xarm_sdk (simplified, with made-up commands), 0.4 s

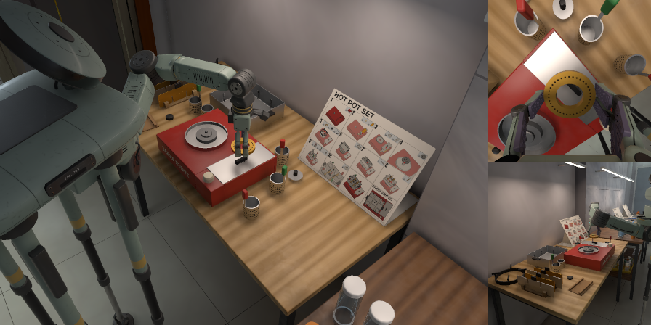R 581 -210 162, 1 -1 -100, -88 -48 0, 83. Base. Camera -312 -804 1080, 61 40 -68, 55 -83 0
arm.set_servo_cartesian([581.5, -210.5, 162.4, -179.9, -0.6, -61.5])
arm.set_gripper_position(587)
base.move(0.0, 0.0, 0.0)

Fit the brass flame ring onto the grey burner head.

arm.set_servo_cartesian([602.4, -86.8, 159.1, -180.1, 0.0, -62.8])
arm.set_gripper_position(500)
